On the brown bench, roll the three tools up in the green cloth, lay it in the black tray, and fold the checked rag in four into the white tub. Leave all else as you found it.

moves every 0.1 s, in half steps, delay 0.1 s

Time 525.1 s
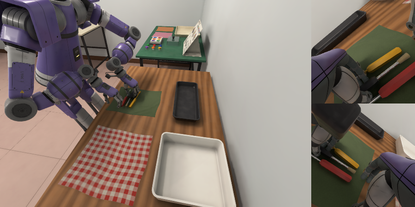C541 R437632405500600500598500481056t515511624i521582625m504583626r487583621e363593353 L459641435500600500404500529018t516472624i522439626m505440625r488442621e457571512

Lt500502500
Lt499500500i499497500
Lm499498500
hold
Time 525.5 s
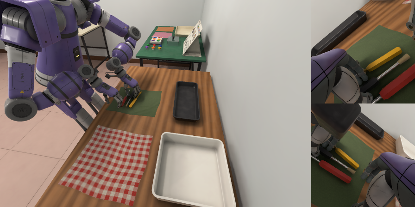C541 R437632405500600500598500481056t515511624i521582625m504583626r487583621e363593353 L459641435500600500404500529026t515475624i522433626m505434625r488434621e457571512

L500498500
L500496500
L500494500
L500486500
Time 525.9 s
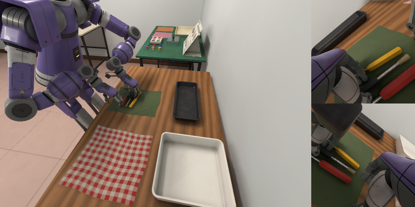C541 R437632405500600500598500481056t515511624i521582625m504583626r487583621e363593353 L459640435500600500404500529026t515474624i521433626m504433625r487433621e457571512

L502474499
L502470499
L500474500e510486499
L501482502
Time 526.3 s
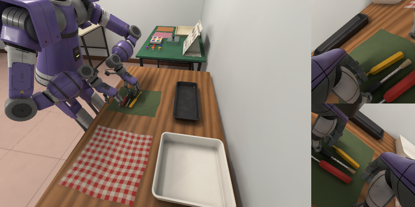C541 R437632405500600500598500481056t515511624i521582625m504583626r487583621e363593353 L459636435500600500404500529026t515474624i521433626m504433625r487433621e458569513

hold
hold
hold
R495504504 L492500510t500505501i500494500m500494500r500494500
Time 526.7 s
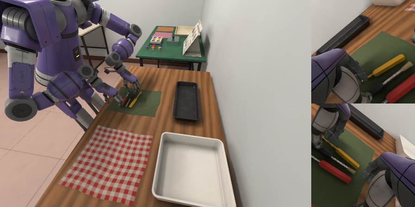C541 R437632405500600500598500481056t515511624i521582625m504583626r487583621e363593353 L459633435500600500404500529026t515474624i521433626m504433625r487433621e459568513

R489508507 L484500523500498500500t500511501i500488500m500489500r500488500
R486510510 L475498538500494500500t500514500i500485500m500486500r500487500
R487510512 L470498548500492500500r500489500
R489510511 L467500553500492500500
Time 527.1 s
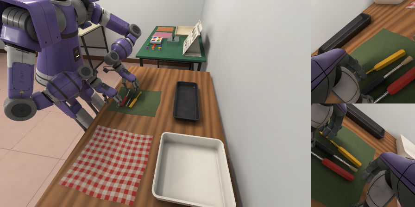C541 R435634406500600500598500481056t515511624i521582625m504583626r487583621e362593353 L456633440500600500404500527045t515483625i521423626m504423625r487423622e457568517

R490508509 L465500553502492499500e479500537
R493504506 L464502549500492500500e480500532
L465506545500494500500e477502531
L467510532500496500500
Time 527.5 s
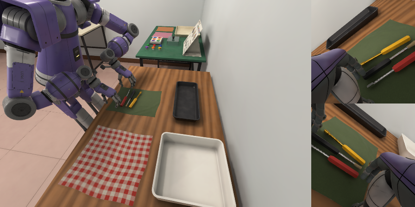C541 R433635408500600500598500481056t515511624i521582625m504583626r487583621e360594355 L448633451500600500402500521056t515488624i521417626m504418625r487417622e452569525

L475512515
L487510506
L496504501
hold
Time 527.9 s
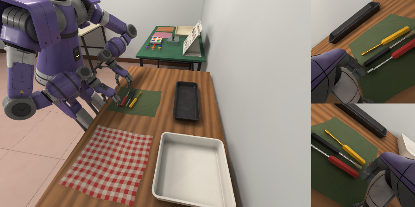C541 R433635408500600500598500481056t515511624i521582625m504583626r487583621e360594355 L442635456500600499402500519056t515488624i521417626m504418625r487417622e448570528

hold
R500508500t500507500i500495500m500495500r500495500 L500506500t500493500i500504500m500505500r500505500
R501516498 L501514498
R501522498i500495500m500495500r500495500 L501522498i500504500m500505500r500505500
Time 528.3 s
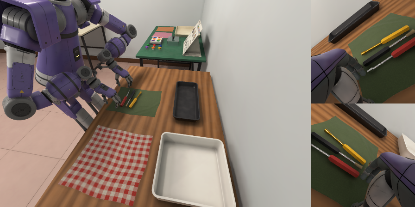C541 R433636408500600500598500481051t515514624i521580625m504580626r487581621e360594355 L442636456500600500402500519051t515486624i521419626m504420625r487419622e448571528

R501526498t500504500i500495500m500494500r500495500 L503526497t500496500i500506500m500505500r500505500
R501522498t500503500i500495500m500494500r500495500 L502524499t500497500i500506500m500505500r500505500
R502516499t500503500i500495500m500494500r500495500 L502518499t500497500i500506500m500505500r500505500
R502510499t500503500i500495500m500494500r500495500 Lt500497500i500507500m500505500r500505500
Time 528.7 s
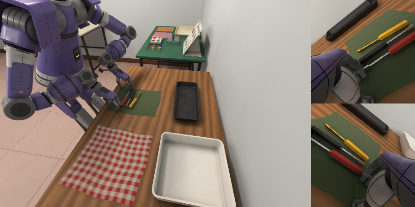C541 R433641408500600500598500481041t515519624i521575625m504574626r487575621e360594355 L443641455500600500402500519040t515481624i521425626m504426625r487425622e447572527

R500504500t500503500i500495500m500494500r500495500 Lt500496500i500506500m500505500r500505500
Rt500504500i500495500m500495500r500495500 L498506501i500507500m500505500r500505500
Ri500495500m500495500r500495500 Lt500496500i500507499m500505500r500505500e505500495
Rt500504500i500495500m500495500r500495500 Lt500496500i500507499m500505500r500505500
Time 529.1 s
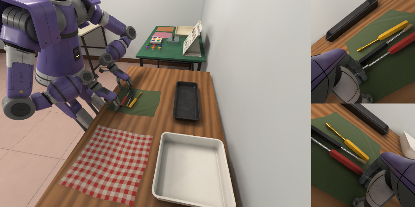C541 R434642408500600500598500481030t515523624i521568625m504567625r487568621e359594355 L443641455500600499402501519030t514477624i521432626m504433625r487431622e447573527

Rt500504500i500495500m500495500r500495500 Lt501496500i500507500m500505500r500505500
Rt500504500i500495500m500495500r500495500 Lt501495500i500505500m500505500r500505500
Rt499504500i500495500m500495500r500495500 Lt501495500i500505500m500505500r500505500
Rt499504500i500495500m500495500r500495500 Lt500495500i500506500m500505500r500505500
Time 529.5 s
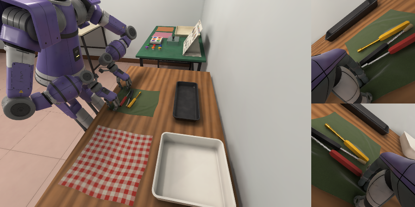C541 R434642408500600500598500481020t516527624i521562625m504561625r487562621e359594355 L443641455500600499402500519019t515473624i521439626m504439625r487438622e448572527

Rt500505500i500495500m500495500r500495500 Lt500495500i500505500m500505500r500505500
Rt500505500i500495500m500495500r500495500 Lt500495500i500506500m500505500r500505500
Rt500505500i500495500m500495500r500495500 Lt500495500i500506500m500505500r500505500
Rt500505500i500495500m500495500r500495500 Lt500494500i500506500m500505500r500505500
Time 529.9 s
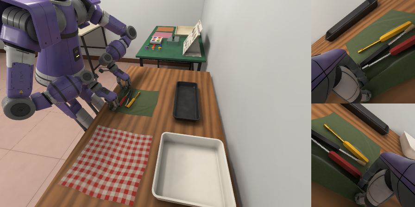C541 R434642408500600500598500481010t515531624i521557626m504555625r487557622e359594355 L443641455500600499402500519010t515469624i521445626m504444625r487443622e448572527

Rt500505500i500494500m500495500r500495500 Lt500494500i500507499m500505500r500505500
Rt500505500i500495500m500495500r500495500 Lt500494500m500505500r500506500
Rt500505500i500494499m500495500r500495500 Lt500494500m500505500r500506500
Rt500505500m500497500r500496500 Lt501497499i500501500m500501500
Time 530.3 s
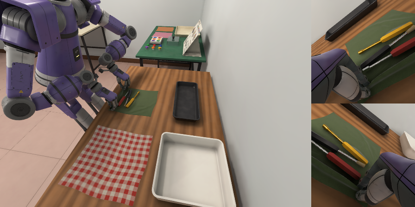C541 R434642408500600500598500481000t515537625i521551626m504549626r487550622e359594355 L443641455500600499402500519000t514464625i521451625m504451626r487450622e448572527

Rt500506500 Lt502482493i499510496m501505497
Rt501517494i499490496m501495497 Lt504467485i498519491m501509494
Rt504531485i498481491m501491494 Lt506458477i497525487m501512493
Rt506542475i497474486m501487492 Lt506459478
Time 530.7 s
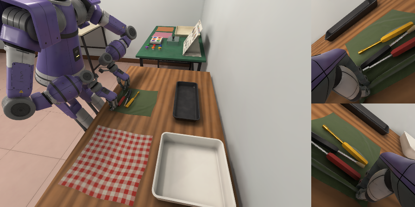C541 R434641408500600500598500481000t515537625i521550625m504548626r487547622e360594355 L443641455500600499402500519000t514462624i521450625m503453624r487453622e448572527

Rt506542476
hold
hold
hold
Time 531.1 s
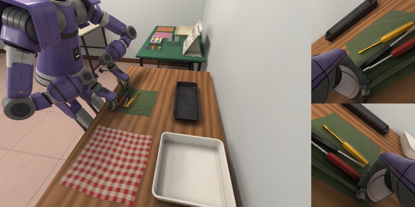C541 R434642408500600500598500481000t515538625i521550625m505547625r487547622e360594355 L443641455500600499402500519000t515462625i521450626m505452625r487453622e448572527

R506494498501500502500 L506494500502500501500
R512482497500500506500 L512482499504500505500
R524464496501500510500 L521466494503500510500
R530456496504500515500e553514504 L529456492502500516500
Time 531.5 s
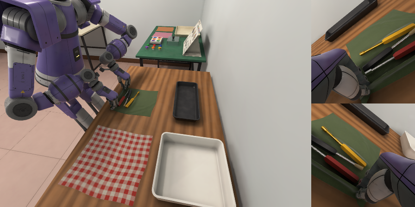C541 R435639407496600500598504481000t515538625i521550626m505547625r487547622e361594355 L444639455497600501402497519000t515462625i521450626m505452625r487453622e449571527

R532462495503500520500e562514506 L531462493503500520500
R530472496504500522500 L531472492503500520500
R524482496505500517500 L525482493504500515500
R516490498503500510500 L515490496503500512500
